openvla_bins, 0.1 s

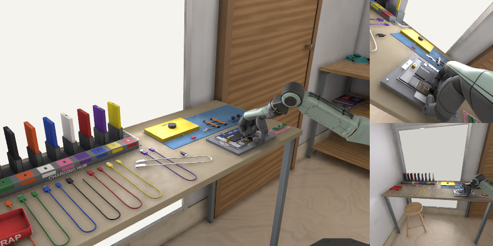R 261 64 1306, -7 89 45, -64 -39 66, 14, tips 22 33 129, 23 80 131, 8 53 89, -13 48 79. Base. Camera 1388, 1 -92 -39

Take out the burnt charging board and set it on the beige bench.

128 128 128 128 128 128 28 128 130 127 128 127 128 128 128 128 128 128 128 128 128 128
